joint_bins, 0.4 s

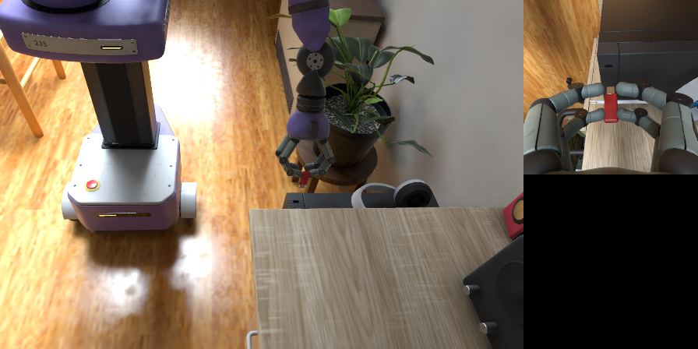R joints -99 76 -33 93 17 14 -16, 302 483 612, 46 1 -89, 0 100 1, 12, tips 18 -14 130, 18 14 131, -18 15 130, -18 -15 131. Torso joints 491. Camera 808 268 1240, -62 15 -77, 9 99 12

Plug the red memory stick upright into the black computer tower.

130 140 131 121 129 121 131 25 128 128 128 128 128 128 128 128 128 128 128 128 128
